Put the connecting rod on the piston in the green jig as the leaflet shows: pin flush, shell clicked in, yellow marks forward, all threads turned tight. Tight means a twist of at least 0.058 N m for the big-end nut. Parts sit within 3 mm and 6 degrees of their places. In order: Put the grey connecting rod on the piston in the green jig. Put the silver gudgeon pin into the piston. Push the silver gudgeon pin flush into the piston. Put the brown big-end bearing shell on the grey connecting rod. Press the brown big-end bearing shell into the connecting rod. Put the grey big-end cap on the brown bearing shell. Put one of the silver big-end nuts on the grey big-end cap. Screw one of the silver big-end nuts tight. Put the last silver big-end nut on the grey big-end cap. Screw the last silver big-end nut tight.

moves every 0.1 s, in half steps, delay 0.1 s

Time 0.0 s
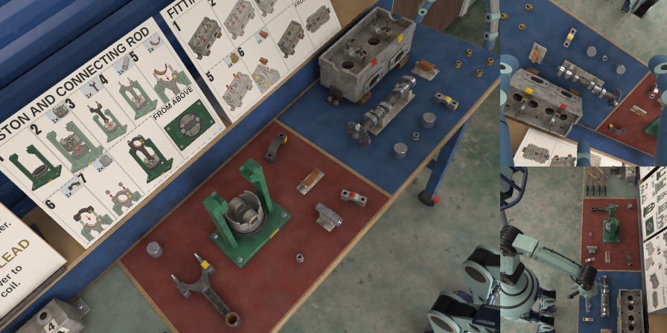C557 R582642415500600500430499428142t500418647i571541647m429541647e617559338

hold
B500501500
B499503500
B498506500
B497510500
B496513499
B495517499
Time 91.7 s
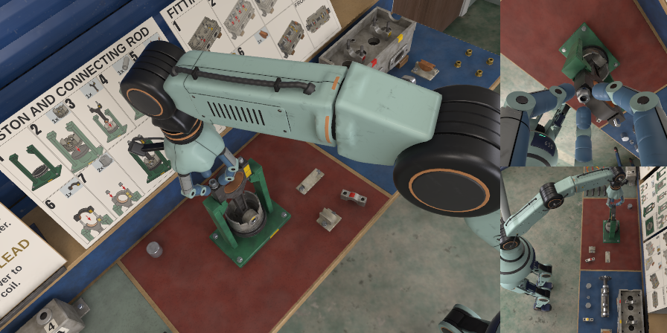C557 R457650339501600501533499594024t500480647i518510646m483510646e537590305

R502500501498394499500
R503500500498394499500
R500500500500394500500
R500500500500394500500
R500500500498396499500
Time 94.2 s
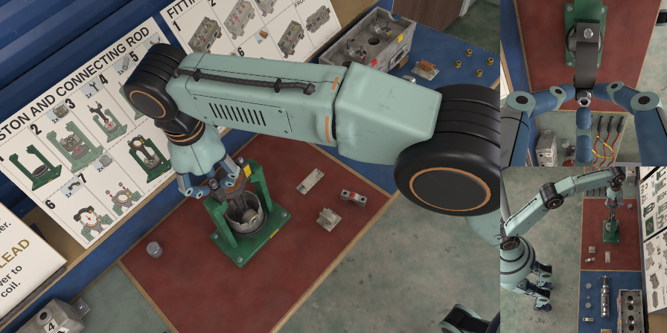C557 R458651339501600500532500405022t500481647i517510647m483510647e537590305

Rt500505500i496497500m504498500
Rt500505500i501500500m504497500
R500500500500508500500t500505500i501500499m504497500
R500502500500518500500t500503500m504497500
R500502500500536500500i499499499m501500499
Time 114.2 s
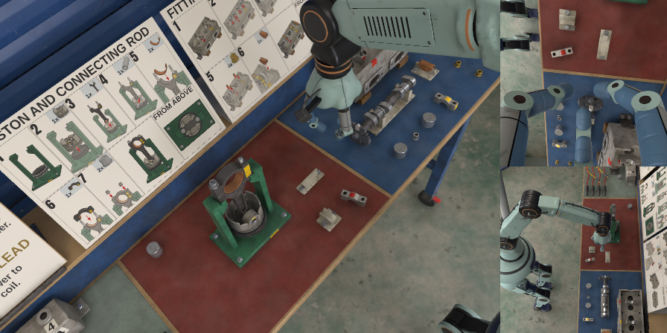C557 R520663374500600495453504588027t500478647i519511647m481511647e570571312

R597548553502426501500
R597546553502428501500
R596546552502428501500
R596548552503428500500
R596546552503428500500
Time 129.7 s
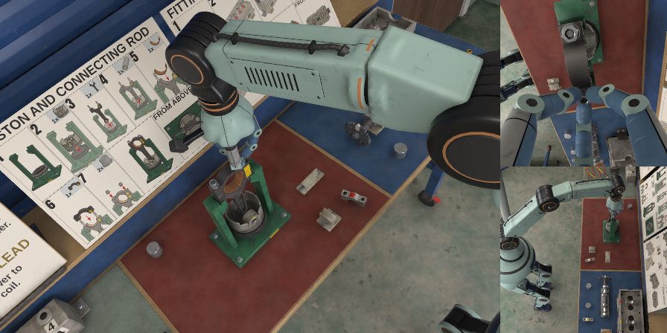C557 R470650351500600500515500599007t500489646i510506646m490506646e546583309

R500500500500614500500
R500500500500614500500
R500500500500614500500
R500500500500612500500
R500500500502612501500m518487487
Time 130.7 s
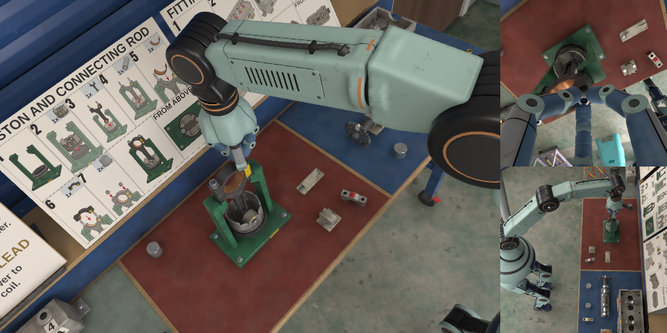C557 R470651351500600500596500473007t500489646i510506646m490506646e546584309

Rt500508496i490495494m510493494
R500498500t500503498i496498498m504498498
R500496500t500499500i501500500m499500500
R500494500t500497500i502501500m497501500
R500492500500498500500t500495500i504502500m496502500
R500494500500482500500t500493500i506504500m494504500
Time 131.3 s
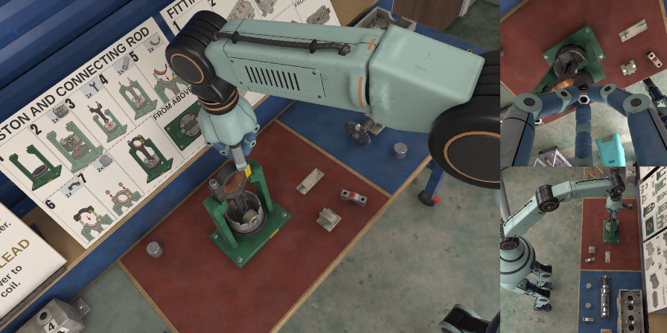C557 R470649351500600500597500474013t500485647i513507646m487507647e546584309

R500498500500458500500t500495500i505503500m496503500
R500498500500430500500i503502500
R500500500500408500500
R500500500500396500500
R500500500498394499500
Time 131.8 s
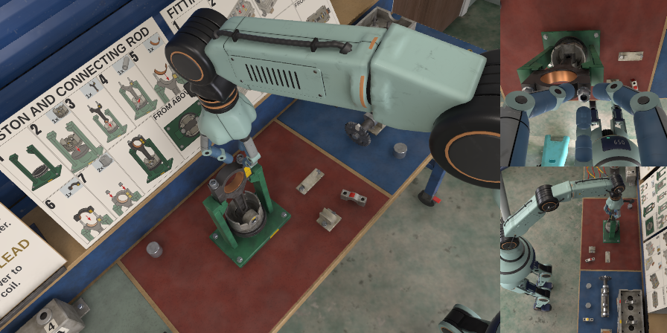C557 R470649351500600500591500542024t500480647i517510646m483510647e546583309

R500500500500394497500
R500502500500392500500
R500502500500394500500
R500500500500396500500
R500500500500396500500
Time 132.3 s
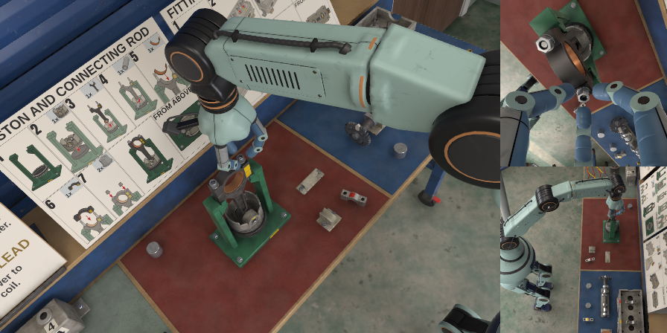C557 R470649351500600500514500599024t500480647i517510646m483510647e546584309

R500500500500394500500
R500500500501394498500
R500500500501394498500
R500500500498394499500
R502500501498396499500
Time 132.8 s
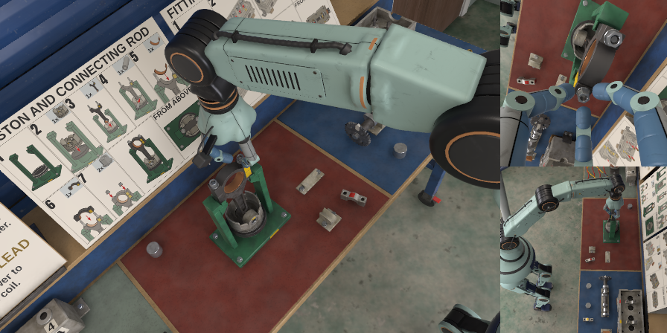C557 R470649351500600500423500564024t500480647i517510646m483510647e546583309

R502502501500394500500
R500502500500394500500
R500500500501394498500
R500500500501396498500
R500500500500396500500
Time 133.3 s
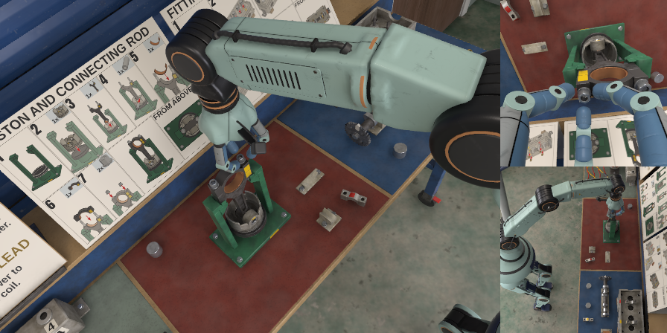C557 R470649351500600500404500471024t500480647i517510646m483510647e546583309

R500502500500400500500
R500504500500438500500
R500506500500478500500
R500506500
hold
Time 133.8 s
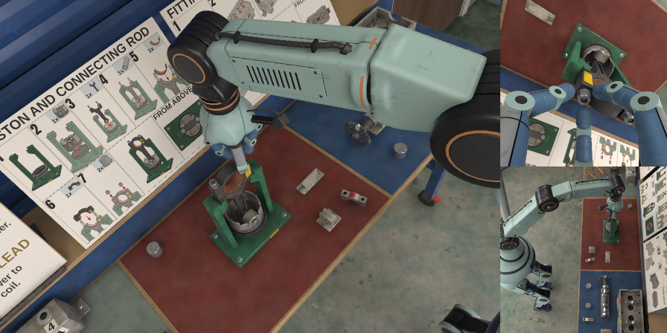C557 R470651351499600500429500430024t500480647i517510646m483510647e546583309

hold
hold
R500498500501494498500t500505500i496498500m504497500
R500498500501490498500
Rt500505500i496498500m505497500
R500502500500502500500t500505500i496497500m505497500
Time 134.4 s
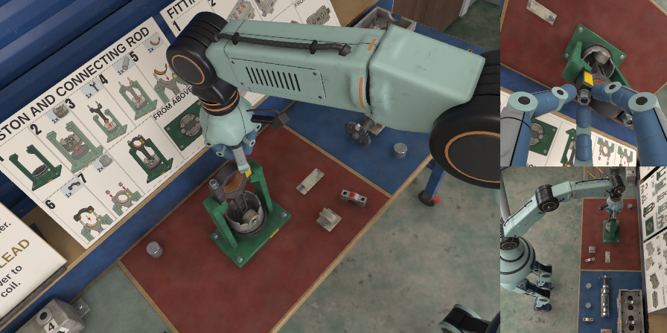C557 R470650351500600501432500427016t500484647i515509647m486508647e546583309

R500500500500510500500t500505500i496497500m505497500
R500500500500518500500t500505500i496497500m503499500
R500500500499536502500t500501500i499500500m502499499
R501500498499556502500t500507496i491496495m510494494
R501502498500582500500t500512493i484492490m516490489
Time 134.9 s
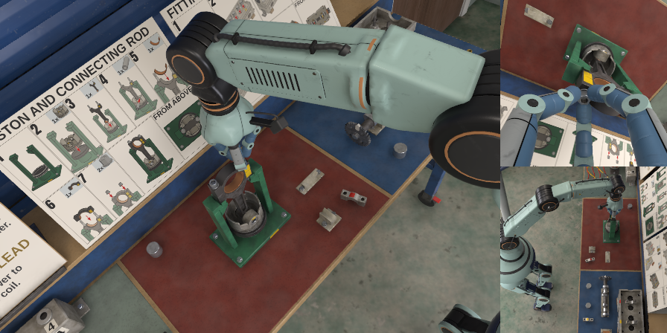C557 R470650351499600500418500443010t500488648i512507647m489507648e546583309

R500500500500602500500t500516491i480489487m521487486
R500500500500612500500i480489487m521487486
R500500500500614500500t500515491i481489487
R500500500499614502500
R500500500500616503500
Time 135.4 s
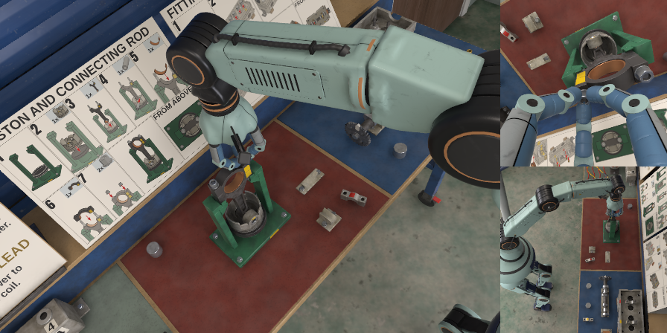C557 R470651351500600500407500538007t500489646i511506646m490506647e546584309

R500498500500614500500
R500498500500616500500
R500500500500616500500
R501500498502616501500
R500498500502614501500
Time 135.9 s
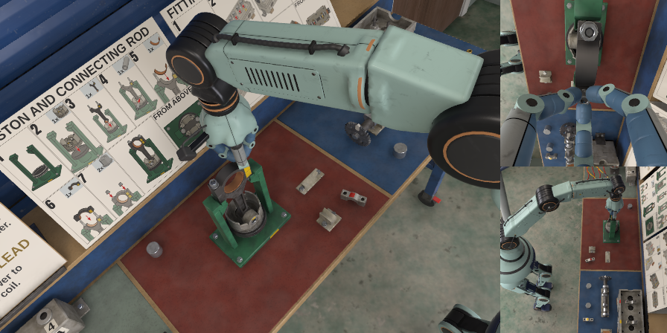C557 R470651351500600500491500600007t500489646i511505646m490506646e546584309

R500498500499616502500
R500500500499616502500
R500500500502616501500
R500498500502616501500
R500498500500616500500i480491487m519487486
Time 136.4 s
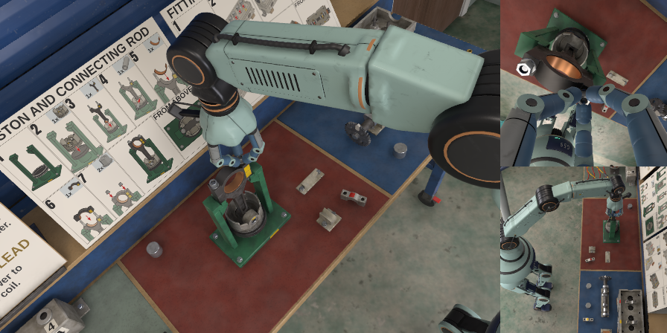C557 R470651351500600500584500554007t500489646i511505646m490506647e546583309

R500500500500614500500
R500500500500606500500
R500498500500566500500
hold
Rt500513493i483492490m517489489
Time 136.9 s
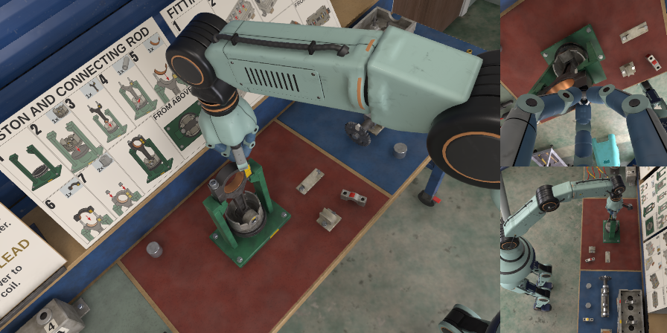C557 R470651351500600500596500473007t500489646i510506646m490505647e546584309

R500498500502500501500t500511495i486493492m514491491
hold
R501500498500500500500
Rt500508496i489495494m511493494
R500498500t500503498i496498498m504498498
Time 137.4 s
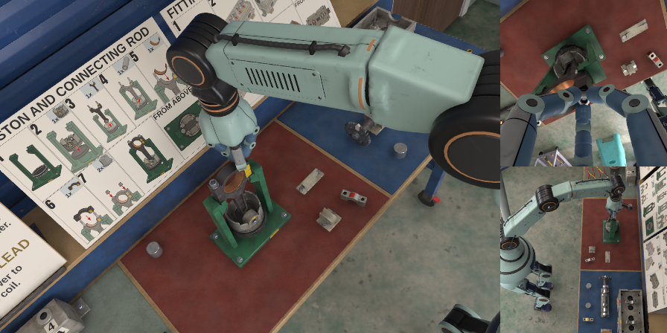C557 R470651351500600500596500473008t500488647i511506646m489506647e546584309

R500496500t500499500i501501500m499501500
R500494500t500497500i503502500m497502500
R500492500500496500500t500495500i504502500m496502500
R500494500500480500500t500493500i506504500m494504500
R500496500500460500500i504502500m495503500
R500498500500432500500t500497500m497502500
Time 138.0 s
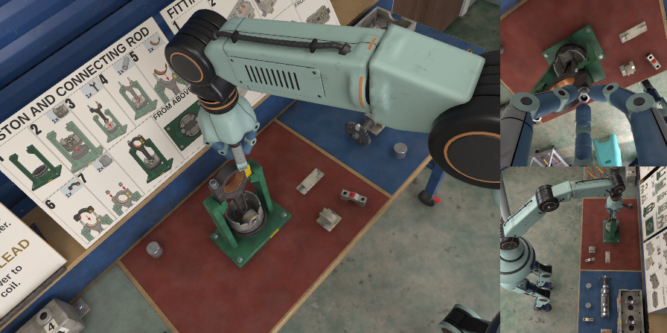C557 R470649351500600500599500483021t500482647i516509647m484509647e546584309

R500500500500406500500
R500500500500396500500
R500500500500394500500
R501500498501394498500
R501500498501394498500
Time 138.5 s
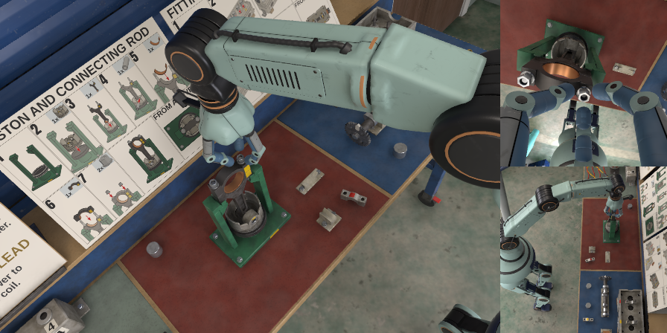C557 R470649351500600500574500567024t500480647i517510646m482510647e546583309

R500500500498394499500
R500500500498394499500
R500502500500394500500
R500500500500394500500
R500500500500394500500
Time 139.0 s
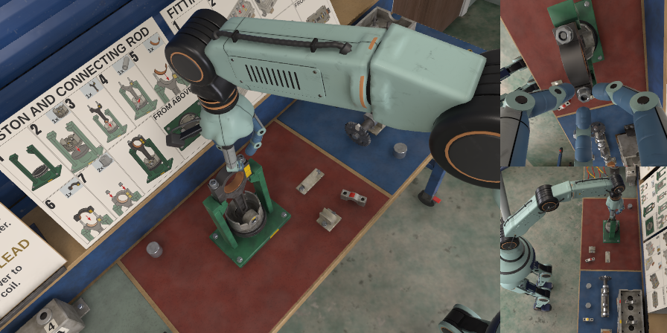C557 R470649351500600500483500599024t500480647i517510646m482510647e546583309

R502500501501394498500
R502500501501394498500
R500500500498394499500
R500500500498394499500
R500502500500396500500
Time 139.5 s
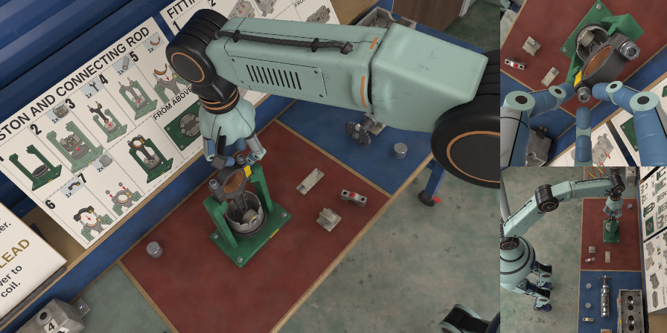C557 R470649351500600500408500539024t500480647i517510646m482510647e546583309

R500500500500396500500
R500500500501394498500
R500500500501392498500
R500502500500402500500
R500506500500440500500
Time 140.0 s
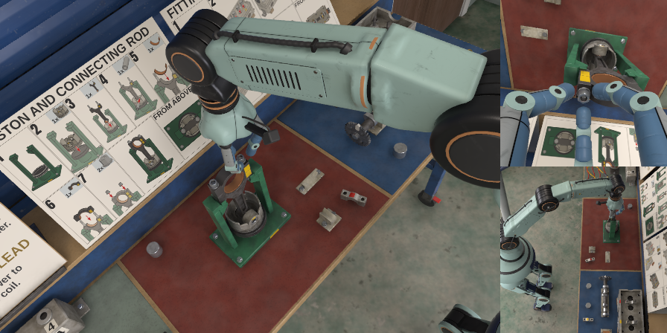C557 R470649351500600500417500444024t500480647i517510646m482510647e546583309

R500508500
R500506500
R500502500500500500500
hold
hold
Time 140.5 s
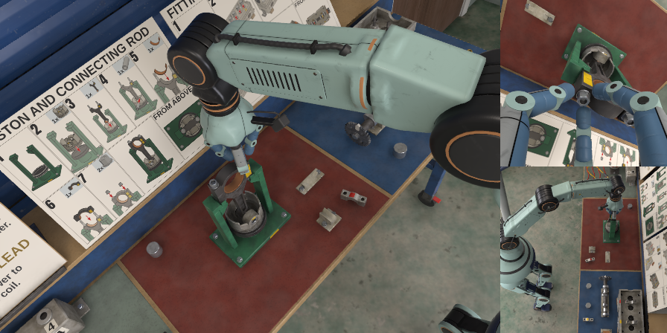C557 R470651351500600500429500430024t500480647i517510646m482510647e546583309

R499500502500496500500t500505500i496498500m505497500
R499500502500492500500
R500500500500496500500t500505500i496498500m505497499
R500500500500502500500t500505500i496498500m506497499
R500500500500510500500t500505500i496498500m505497500
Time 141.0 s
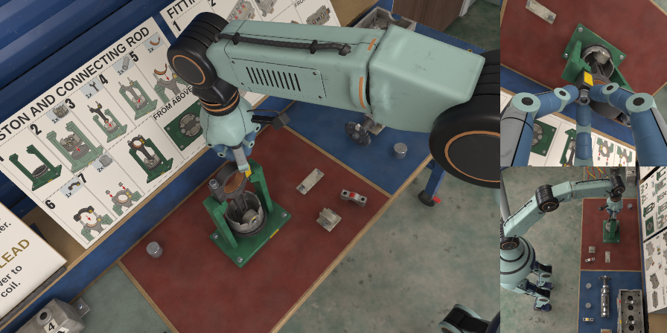C557 R470651351500600500430500428013t500486647i513508647m488507647e546583309

R500500500500520500500t500505500i496498500
R500500500500536500500t500502499i499499499m502499499
R500500500500554500500t500507496i491495495m509494494
R500502500500582500500t500513493i484491490m516490489
R500500500500604500500t500517490i479489486m521487485
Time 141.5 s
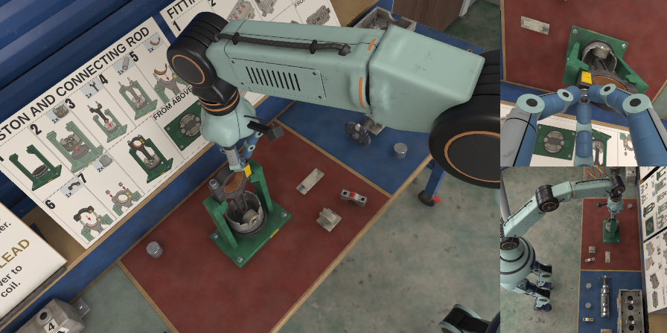C557 R470651351500600500406500466008t500488647i511506646m490506647e546584309

R501500498500612500500t500516491i480489487m520488486
R501500498499614502500
R500498500499614502500
R500498500500614500500
R500500500502614501500
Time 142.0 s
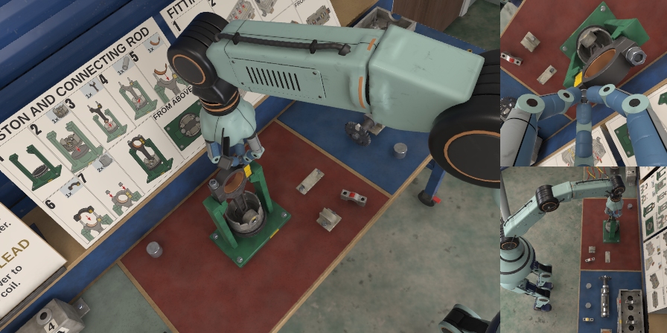C557 R470651351500600500425500566007t500489646i511506646m490506646e546584309

R500500500502616501500
R500498500500616500500
R500500500499616502500
R500500500500616503500
R500498500500614500500
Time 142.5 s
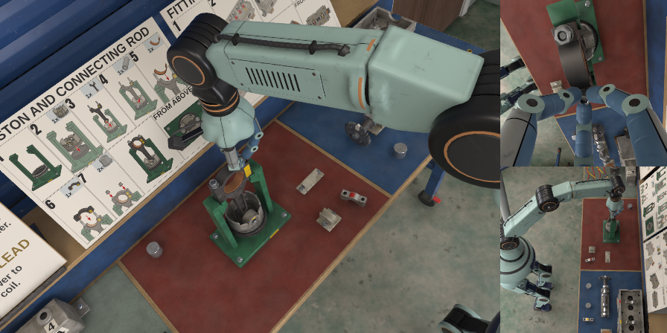C557 R470651351500600500524500597007t500489646i511506646m491506646e546583309

R500500500500614500500
R500500500500616500500
R500498500500616500500i480490487m519487486
R499500502500616500500
R500500500502614501500
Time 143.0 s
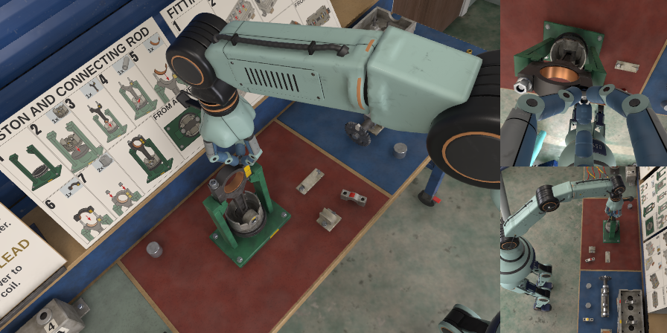C557 R470651351500600500597500524007t500489646i510506646m490506646e546584309

R502500501502606501500
R502500501500566500500
R500498500500524500500
R500498500500504500500t500513493i484492490m516489489
Rt500510494i486493492m514491491
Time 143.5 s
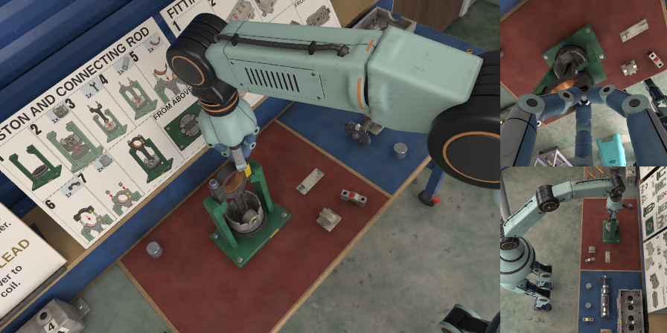C557 R470651351500600500596500473007t500489646i510506646m490506646e546584309

Rt500508496i490495494m510493494
Rt500503499i496498498m504498498
R500496500t500499500i501500500m499500500
R500492500t500497500i503501500m498501500
R500490500500496500500t500496500i504502500m496502500
R500494500500480500500t500493500i506504500m494504500
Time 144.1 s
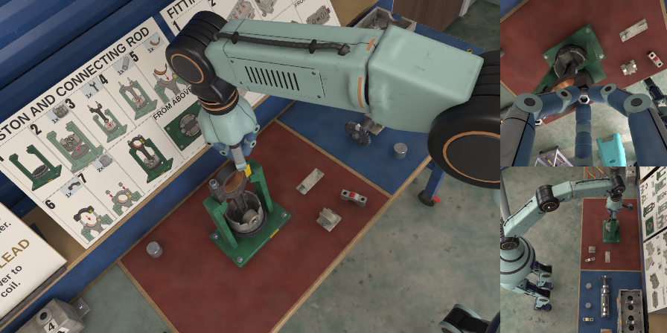C557 R470650351500600500597500474013t500485647i513507646m487507647e546584309

R500498500500460500500i504503500m495503500
R500498500500432500500t500497500m497502500
R500500500500406500500
R500500500500396500500
R500500500501394498500
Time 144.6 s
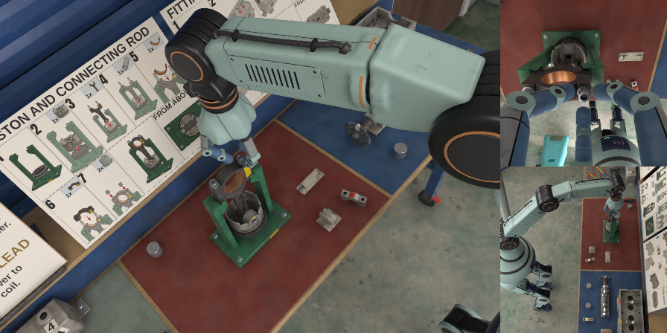C557 R470649351500600500591500542024t500480647i517510646m483510647e546584309

R501500498501394498500
R501500498498394499500
R500500500498394499500
R500502500500394500500
R500500500500394500500
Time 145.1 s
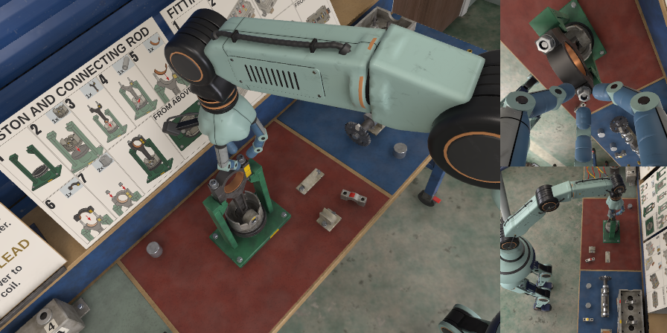C557 R470649351500600500514500599024t500480647i517510646m483510647e546583309

R500500500500394500500
R500500500500394500500
R500500500500394500500
R500500500500396497500
R500500500500396497500
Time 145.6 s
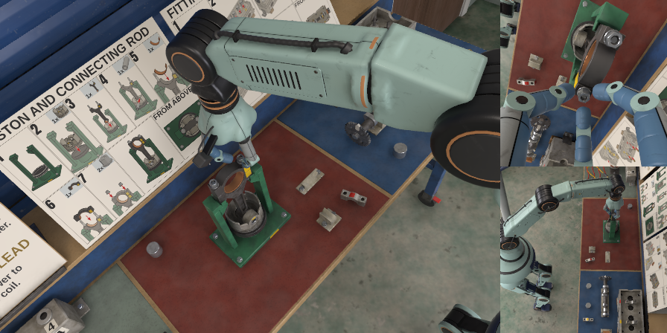C557 R470649351500600500424500565024t500480647i517510646m483510647e546583309

R500500500500394500500
R502500501500394500500
R502500501500396500500
R500502500500394500500
R500500500501394498500
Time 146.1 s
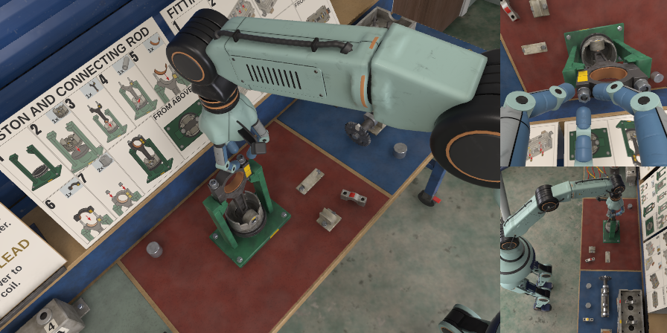C557 R470650351499600500404499471024t500480647i517510646m483510647e546583309

R500500500501400498500
R500506500500438500500
R500510500
R500506500
R500502500
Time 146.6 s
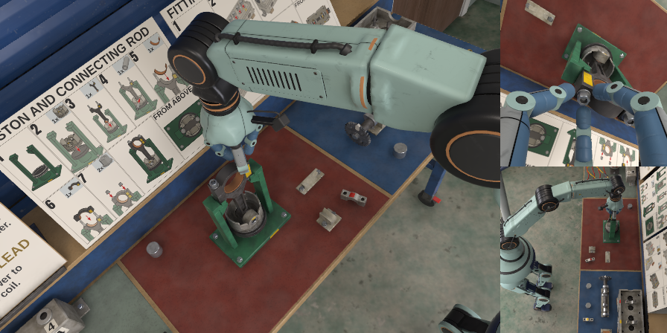C557 R470651351500600500429500430024t500480647i517510646m483510647e546583309

hold
hold
R499500502500496500500t500506500i496498500m505497500
R499500502500492500500
R500500500500496500500t500506500i496497500
R500500500500504500500t500506500i496497500m505497500
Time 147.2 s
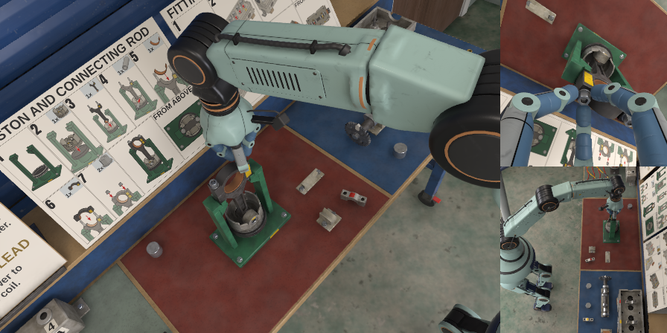C557 R470651351500600500431500428014t500486647i514508646m487508647e546583309

R500500500500510500500t500505500i496497500m505497500
R500500500500518500500t500501499i496498500m505497499
R500500500500536500500t500504498i497498498m505497497
R498502499500556500500t500510494i489494493m512493492
R501502498500578500500t500517491i482490488m518489487
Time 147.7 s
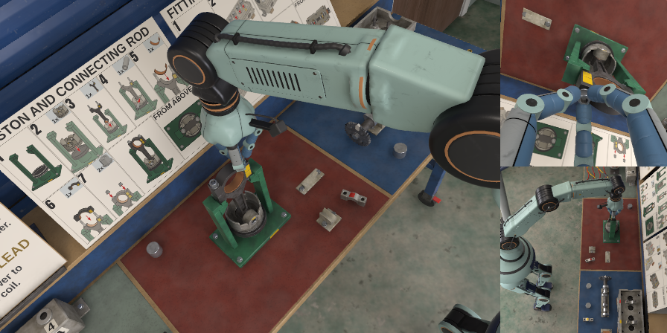C557 R470651351500600500413500450009t500488647i512506646m490506647e546584309

R501500498500596500500t500518490i480489487m520488486
R500498500500604500500
R498498499499608502500
R498498499499610502500
R500498500500608500500
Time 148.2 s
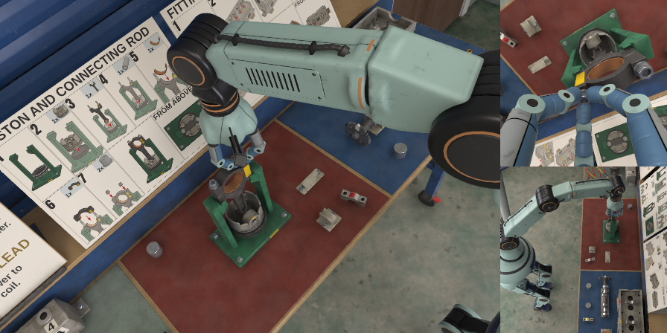C557 R470651351500600500410500543007t500489646i511506646m490506646e546584309

R500498500500608500500
R501498498502608501500
R500498500502608501500
R500498500499608502500
R500498500499608502500
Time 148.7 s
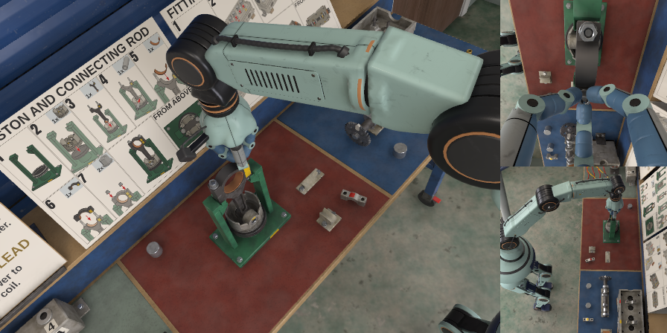C557 R470651351500600500491500600007t500489646i511506646m490506646e546584309

R500498500500606500500t500516491m519487486
R500498500500608500500
R500498500502600501500
R500498500502562501500
R502498501500522500500
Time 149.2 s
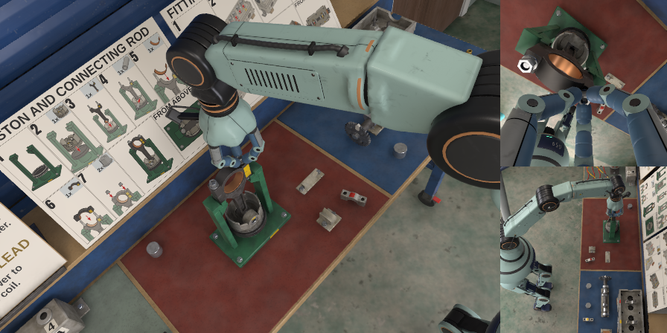C557 R470651351500600500570500571007t500489646i511506646m490506646e546584309

Rt500514493i483491490m516488489
Rt500512494i486493492m513490491
hold
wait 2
R501496498
hold
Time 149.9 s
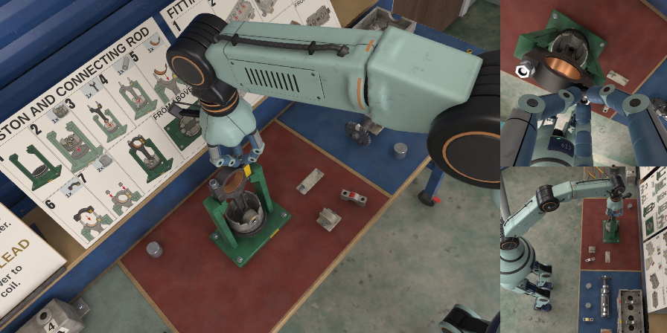C557 R470651351500600500572500570007t500489647i511506646m490506646e546584309

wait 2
R500496500t500506497i493496496m507495496
R500492500t500499500i499500500m501500500
R502490501t500498500i502501500m498501500
R502490501500496500500t500496500i504502500m497502500
R500494500500480500500t500493499i507504499m494503499
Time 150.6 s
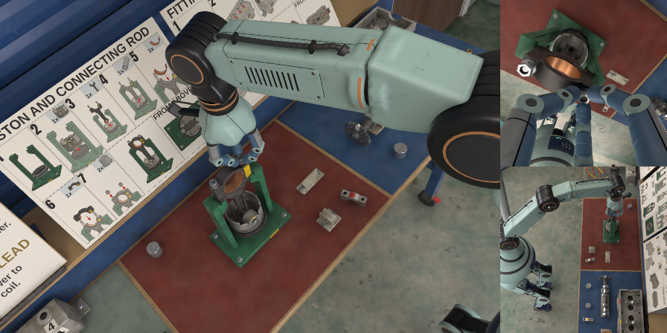C557 R470650351500600500571500570011t500487647i512507646m488507647e546584309

R500498500500460500500i505503500
R500500500500428500500t500496500
R500500500500402500500
R500500500500390500500
R500500500501388498500
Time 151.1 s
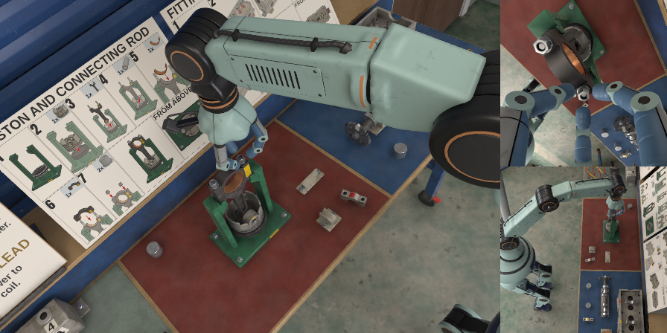C557 R470649351500600500517500599024t500480647i517510646m483510646e546583309

R500500500501388498500
R500500500498388499500
R500500500498388499500
R500500500500390500500
R500500500500388500500
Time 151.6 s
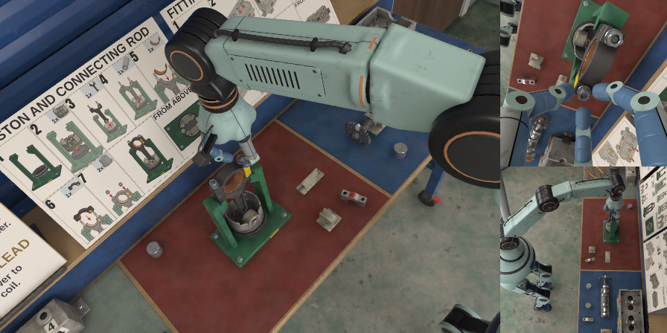C557 R470649351500600500422500563024t500480647i517510646m482510646e546583309

R502500501501388498500
R502502501501388498500
R500500500500390500500
R500500500500390500500
R500500500501396498500
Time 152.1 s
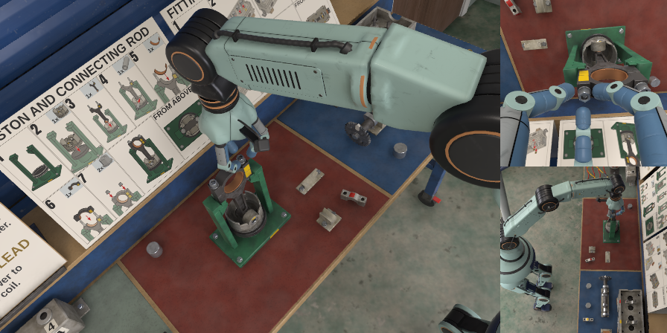C557 R470649351499600500407499464024t500480647i517510646m482510646e546583309

R500506500501434498500
R500510500500478500500
R500508500
hold
hold
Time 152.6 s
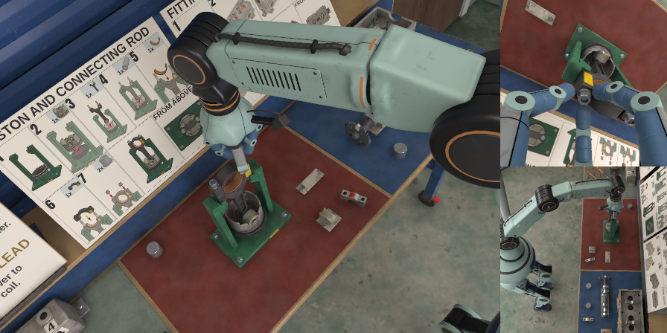C557 R470651351500600500429500430024t500480647i517510646m482510646e546583309

hold
hold
R500500500500496500500t500505500i497498501m504498501
R500500500500492500500
Rt500505500i496498500m504498500
R500500500500502500500t500505500i495497500m506497500
